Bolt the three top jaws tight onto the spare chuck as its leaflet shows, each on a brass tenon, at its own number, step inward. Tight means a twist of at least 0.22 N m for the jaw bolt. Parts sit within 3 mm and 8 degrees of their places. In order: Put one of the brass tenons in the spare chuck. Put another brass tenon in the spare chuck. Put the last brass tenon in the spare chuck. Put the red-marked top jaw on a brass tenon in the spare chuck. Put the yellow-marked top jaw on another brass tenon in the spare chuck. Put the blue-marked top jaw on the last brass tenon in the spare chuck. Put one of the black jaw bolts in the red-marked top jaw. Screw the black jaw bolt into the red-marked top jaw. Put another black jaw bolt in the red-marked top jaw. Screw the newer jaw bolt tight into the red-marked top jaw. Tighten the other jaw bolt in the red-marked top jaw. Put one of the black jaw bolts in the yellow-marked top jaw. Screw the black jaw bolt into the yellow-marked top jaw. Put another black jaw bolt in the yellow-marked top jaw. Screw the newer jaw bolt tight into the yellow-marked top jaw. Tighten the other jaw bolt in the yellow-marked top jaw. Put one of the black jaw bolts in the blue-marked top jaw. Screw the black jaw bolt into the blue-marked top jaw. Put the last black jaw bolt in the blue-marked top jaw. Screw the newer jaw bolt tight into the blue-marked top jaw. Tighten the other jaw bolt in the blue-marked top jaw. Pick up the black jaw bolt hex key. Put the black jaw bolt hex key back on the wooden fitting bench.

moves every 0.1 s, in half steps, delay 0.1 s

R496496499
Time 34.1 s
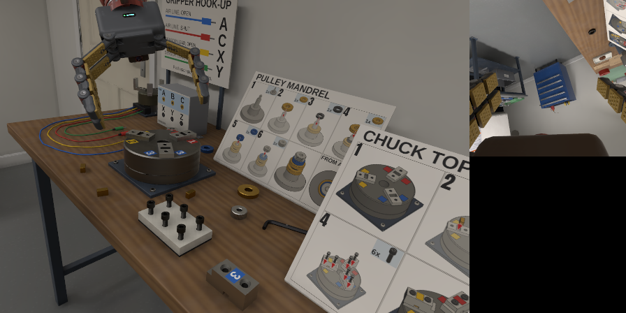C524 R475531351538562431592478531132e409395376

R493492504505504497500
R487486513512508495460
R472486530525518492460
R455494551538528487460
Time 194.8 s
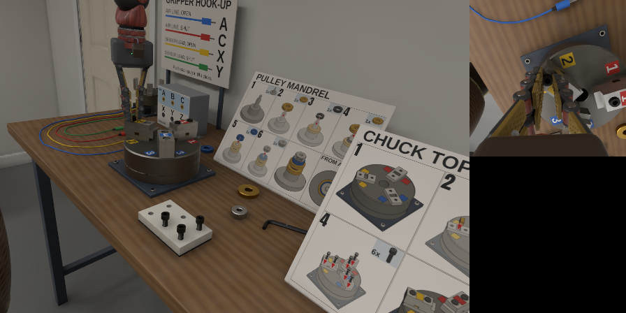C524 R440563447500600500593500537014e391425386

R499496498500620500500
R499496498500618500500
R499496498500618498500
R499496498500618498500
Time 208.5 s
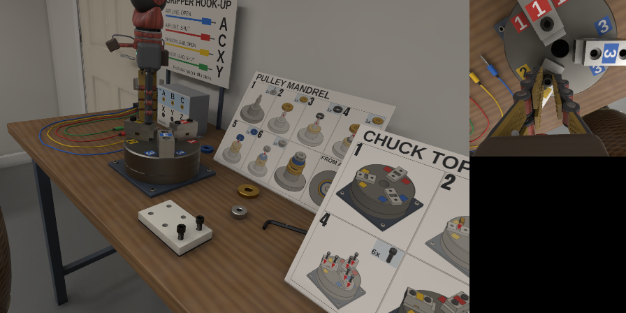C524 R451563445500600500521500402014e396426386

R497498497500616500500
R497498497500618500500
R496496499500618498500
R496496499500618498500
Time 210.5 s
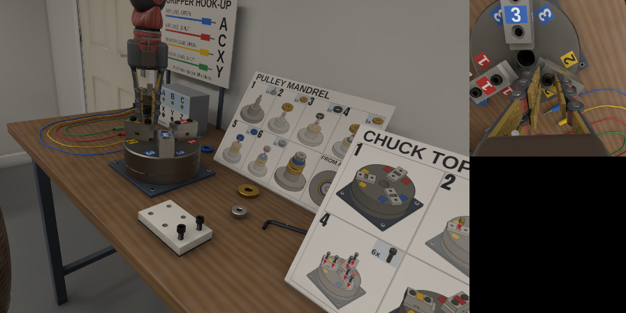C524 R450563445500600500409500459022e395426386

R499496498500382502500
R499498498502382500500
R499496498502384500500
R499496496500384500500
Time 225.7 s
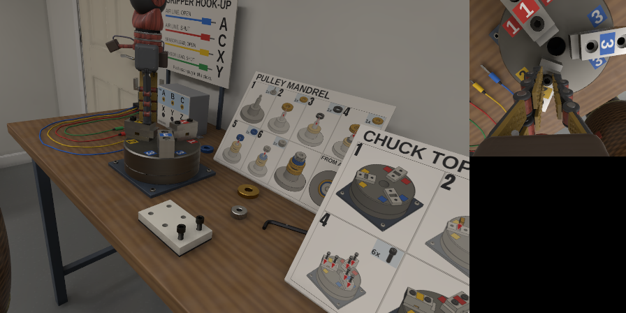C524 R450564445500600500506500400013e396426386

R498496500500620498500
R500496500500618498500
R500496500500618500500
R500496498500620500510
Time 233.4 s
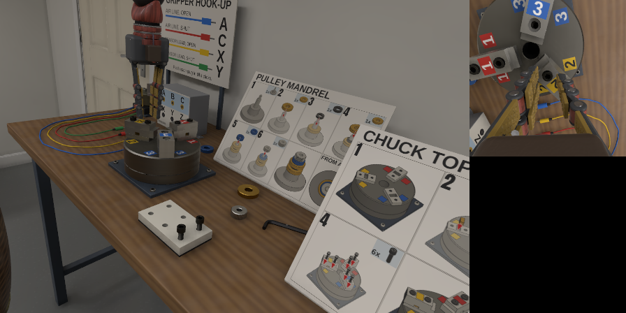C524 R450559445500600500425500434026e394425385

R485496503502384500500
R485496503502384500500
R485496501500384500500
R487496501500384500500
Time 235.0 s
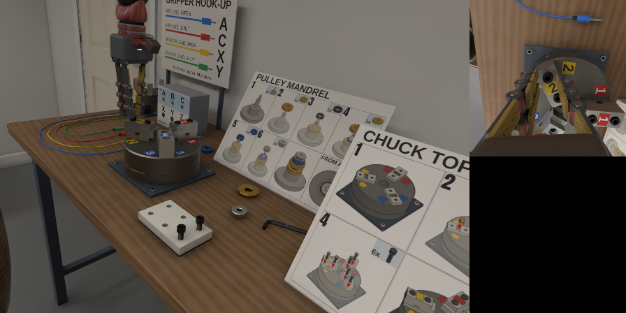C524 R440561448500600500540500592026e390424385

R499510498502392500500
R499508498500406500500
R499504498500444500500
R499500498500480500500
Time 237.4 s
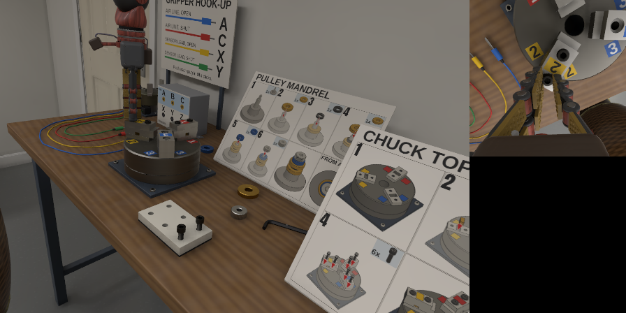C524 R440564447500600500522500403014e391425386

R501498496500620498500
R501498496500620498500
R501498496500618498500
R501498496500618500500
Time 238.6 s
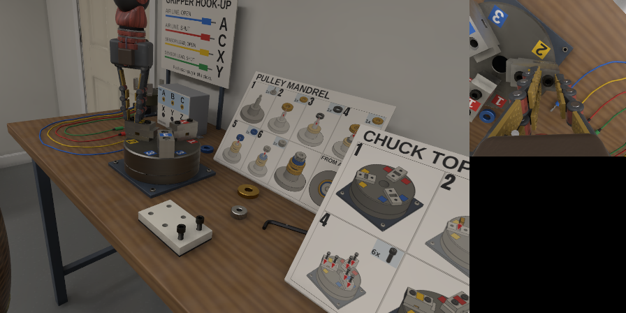C524 R440563447500600500400500495022e391425386

R498498500500380500500
R499498498500382500500
R499498496500380502500
R499498496500380502500
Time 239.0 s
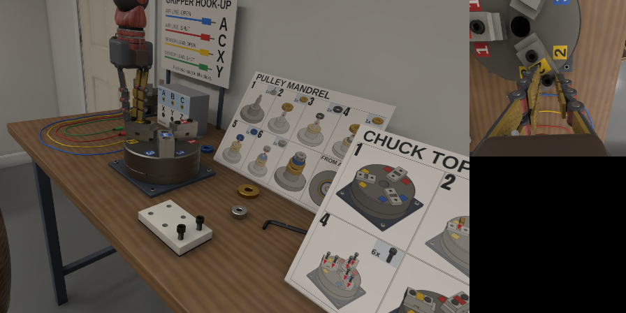C524 R440563447500600500442500419022e391425386

R500498498500380500500
R499498498500380500500
R499498498500382502500
R499498498500382502500
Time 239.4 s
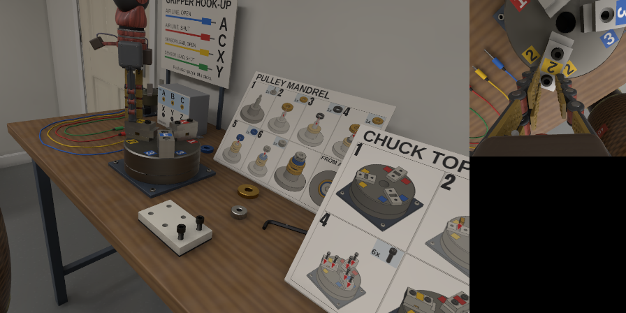C524 R440563447500600500528500404022e391425386

R500498498500380500500
R499498498500380500500
R498498500500380500500
R498498500502380500500
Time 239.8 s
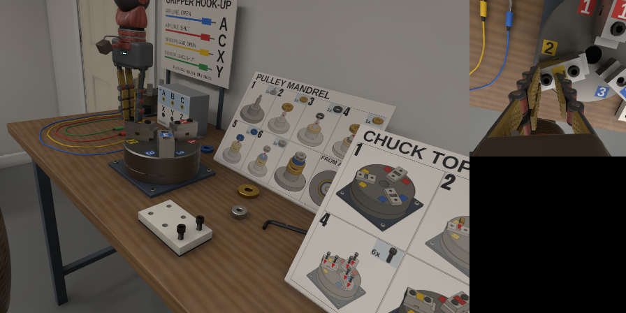C524 R440563447500600500592500461022e391425386

R500498500500382500500
R500496500500382500500
R500496500500380500500
R498498500500380500500
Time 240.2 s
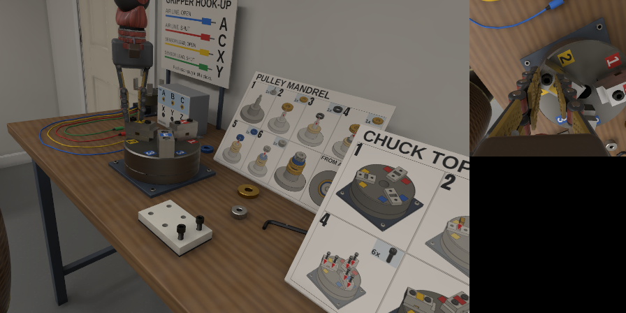C524 R441563447500600500588500548022e391425386

R498498500500380502500
R499496498500380502478
R499496498502382500500
R497496497502390500500
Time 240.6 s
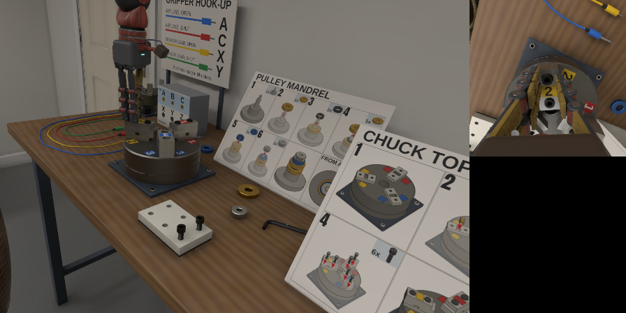C524 R441563448500600500517500599022e391425387

R497496497500430500500
R498498500
R500498500500496500500
hold
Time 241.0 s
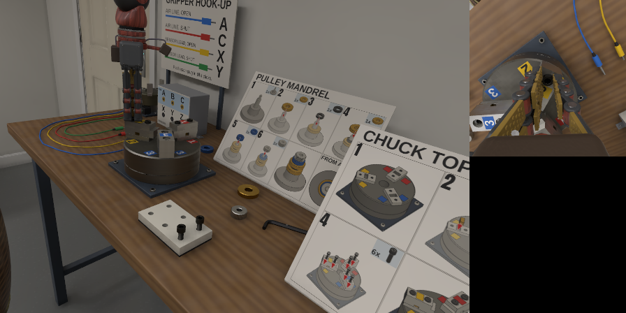C524 R440563448500600500475500597014e391425386

hold
hold
R500496498500550500500
R500496498500600498500
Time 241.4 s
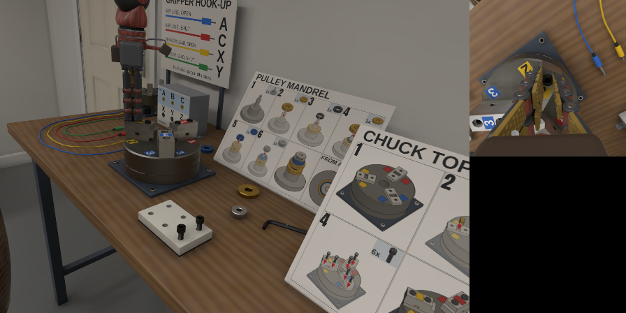C524 R440563448500600500479500598014e391425386

R500496498500618498500
R500496498500620500500
R500496498500620500500
R500496498500618498500
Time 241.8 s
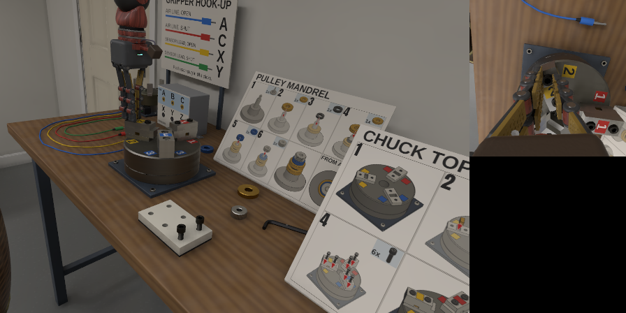C524 R440563447500600500563500578014e391425386

R500496498500618498500
R500496498500620500500
R500496498500620500500
R501496496500620500500
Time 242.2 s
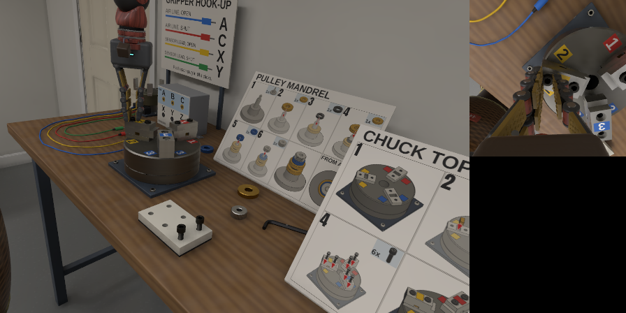C524 R440563447500600500599500489014e391425386

R501496496500618498500
R501496496500618498500
R501496496500620500500
R501496496500620500500
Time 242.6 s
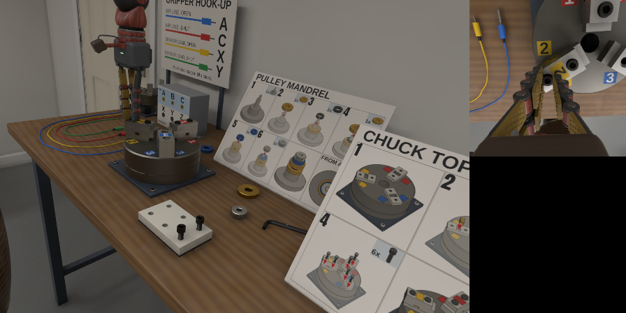C524 R440564447500600500563500422014e391425386

R501496496500620500500
R501496496499620498500
R501496496499618498500
R499496496500618500500
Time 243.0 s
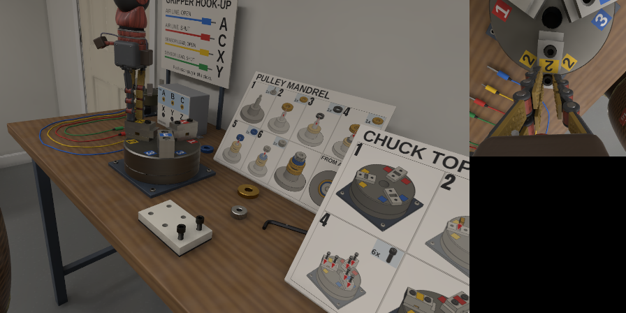C524 R440564447500600500478500402014e391425386

R499496496500620500500
R499496496500620498500
R499496498499618498500
R499496498498618500510
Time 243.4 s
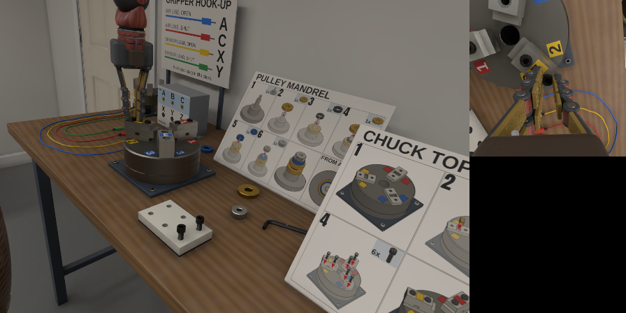C524 R440564448500600501410500456014e391425386

R499496498500620500508
R499496498500604500500
R499496498500520500500
R499498498500430500500
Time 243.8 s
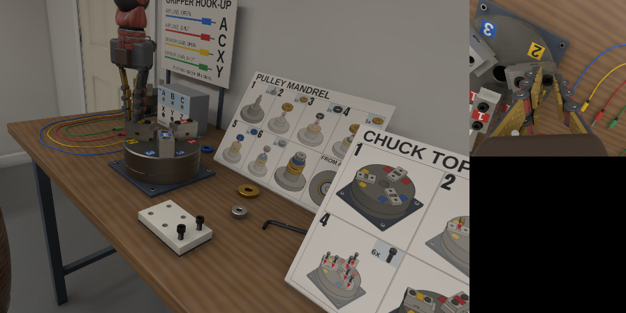C524 R440563447500600500405500530018e391425386

R499498498500388500500
R499498498500380500500
R499498498500380500500
R499498498500382500500
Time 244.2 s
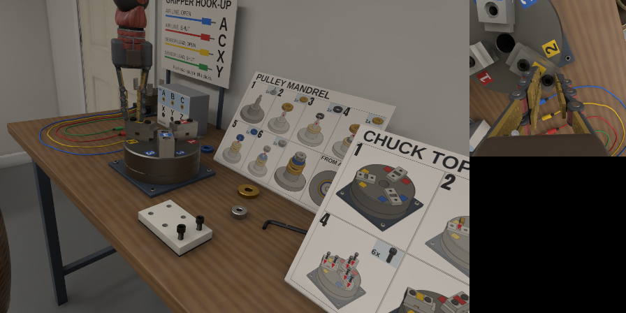C524 R440563447500600500419500442022e391425386

R499498498500382500500
R500498498500380502500
R500498498500380502500
R500498498500380500500
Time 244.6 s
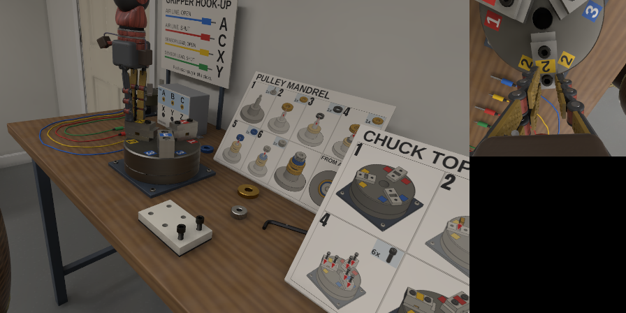C524 R440563447500600500483500401022e391425386

R499498498500380500500
R497498497500382500500
R499498498500382500500
R499498498500380500500
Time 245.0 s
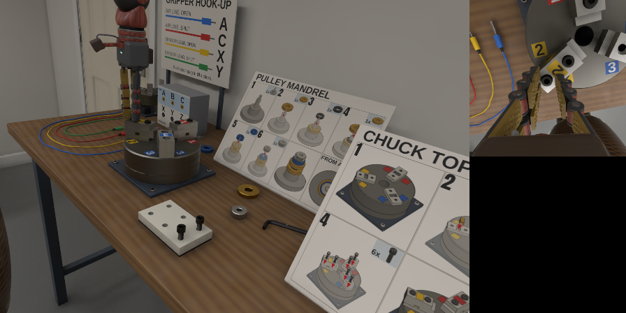C524 R440563447500600500566500425022e391425386

R500498498500380502500
R500496498500380502500
R500496500500380500500
R498498500500382500500
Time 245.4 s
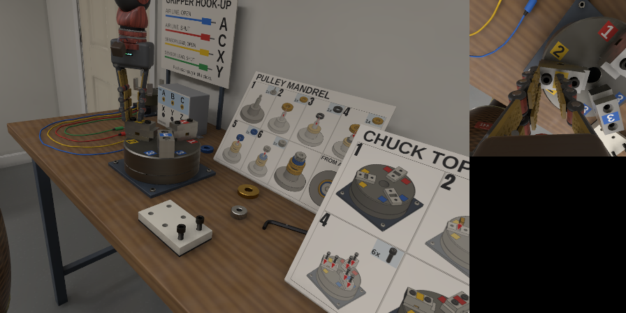C524 R441563447500600500600500505022e391425386

R498498500500382500500
R498496500500380500500
R498496500500380500500
R498496500502380500478
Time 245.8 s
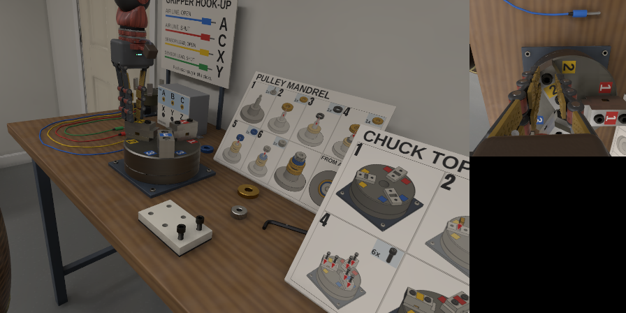C524 R441563448500600500549500587022e391425386

R499498498502382500500
R499498498500390500500
R499496498500430500500
R498496500500474500500
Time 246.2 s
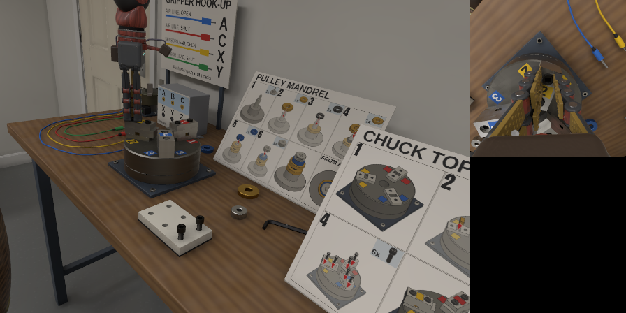C524 R440563448500600500480500598015e391425386

hold
hold
hold
hold
R499496498500550500500
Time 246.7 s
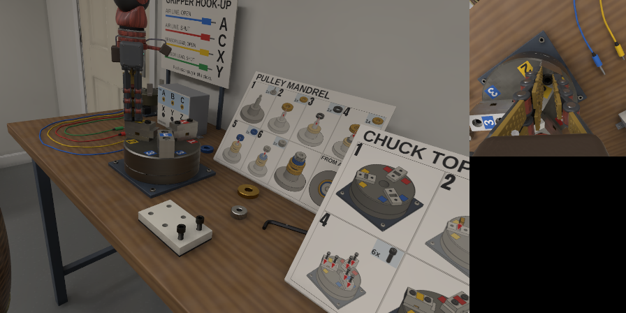C524 R440563448500600500475500597014e391425386

R499496498500600500500
R499496498500618500500
R500496498500618500500
R500496498500620500500
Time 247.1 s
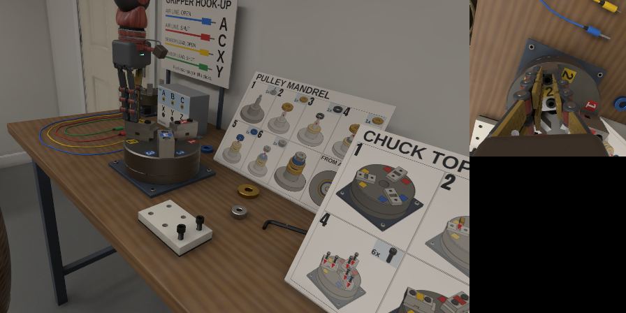C524 R440564447500600500553500585014e391425386

R500496498500620500500
R500496498500620498500
R500496498499618498500
R500496498500618500500
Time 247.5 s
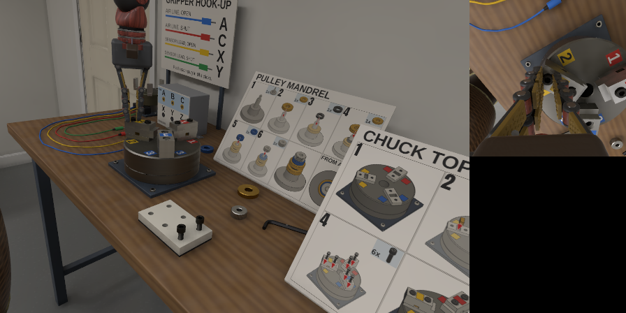C524 R440564447500600500599500512014e391425386

R500496498500620500500
R502496499500620498500
R502496499500620498500
R502496499500620498500
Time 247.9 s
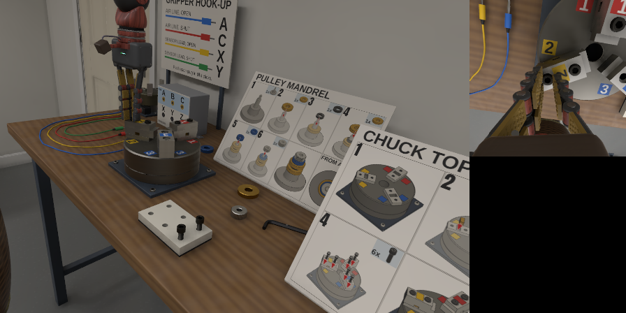C524 R440564447500600500578500438014e391425386

R502496499500618498500
R503496497500618498500
R503496497500620498500
R501496496500620498500
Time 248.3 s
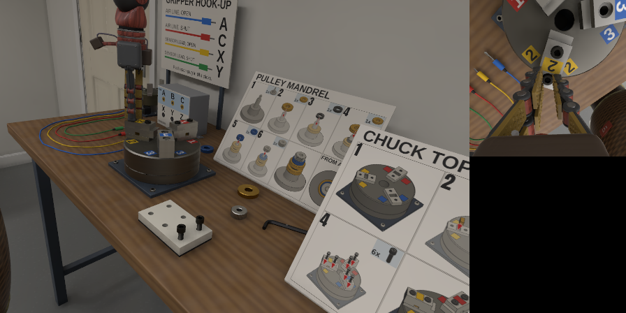C524 R440564447500600500501500400014e391425386

R501496496500620500500
R501496496500620500500
R501496496498620500500
R500496498499620498500
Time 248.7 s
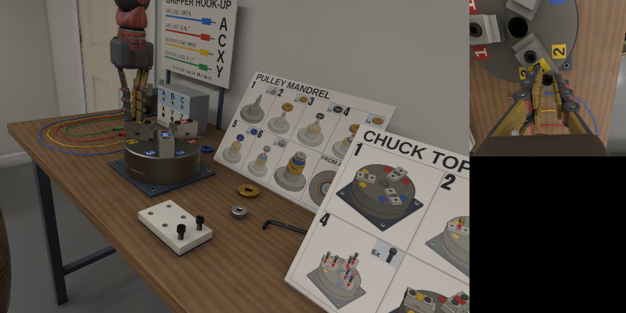C524 R440564447499600500422500437014e391425386

R500496498500620498512
R500498498500620498500
R500498498500612498500
R500498498500570498500
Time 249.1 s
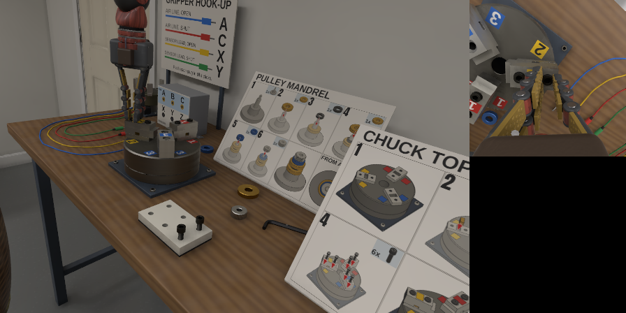C524 R440564448500600500405500530014e391425386

hold
R500498498500504500500
R499498498
hold
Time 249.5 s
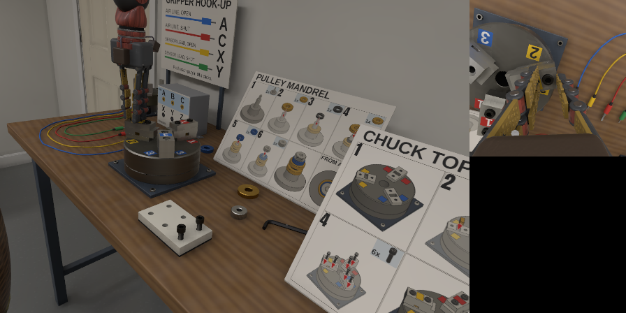C524 R440563448500600500409500541026e391425386

hold
hold
R499484496500486500500
R504470491500470500500
R522466468500450500500
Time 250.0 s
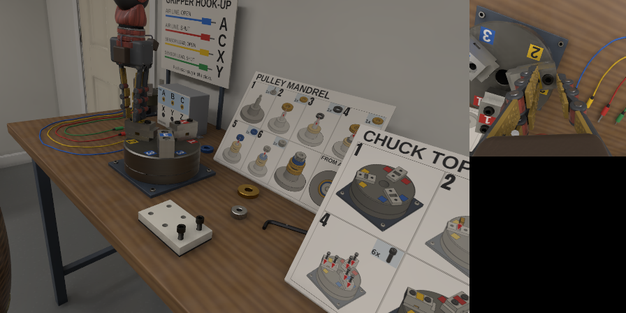C524 R441561447500600500405500530026e390424384

R541476440500432502500
R554488420500420502500
R560496414500414500500
R560500412500410500500
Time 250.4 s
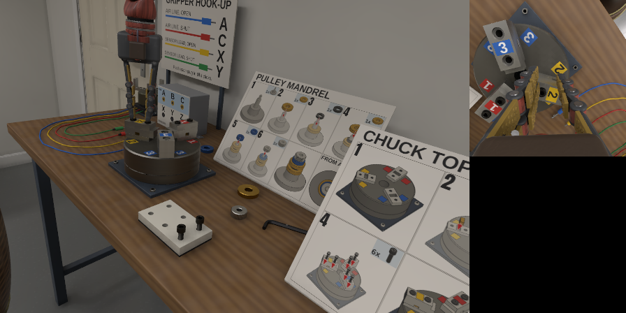C524 R450558434500600501402500482026e391422379

R560500414498410500500
R560500414499410498500
R560500414499410498500
R558500413499410498500
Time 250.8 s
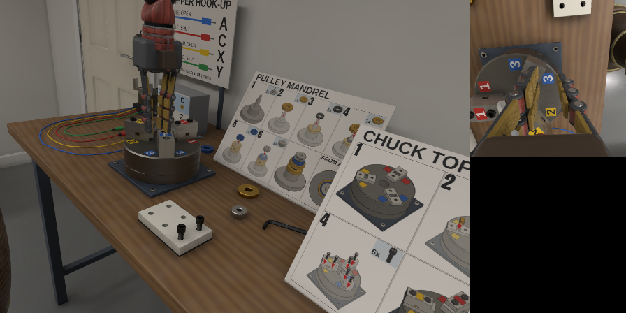C524 R465559413499600501441500419026e397422371

R558500413499410498500
R558500413498410500500
R558502413498410500500
R560506414499410498500
